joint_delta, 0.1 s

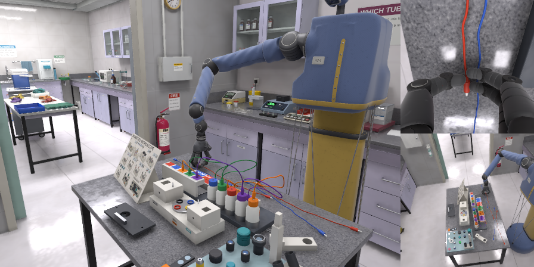R joints 33 77 -72 104 -55 -20 116, 474 -599 18, 0 -1 -100, 99 -13 0, 3, tips 0 -14 158, 15 7 159, -15 15 160. Torso joints 918. Base. Camera 1669 499 690, -71 -65 -27, -68 74 -1

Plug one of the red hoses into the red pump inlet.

R503504503506492502505497t500502499i500497499m500497499 B500500500
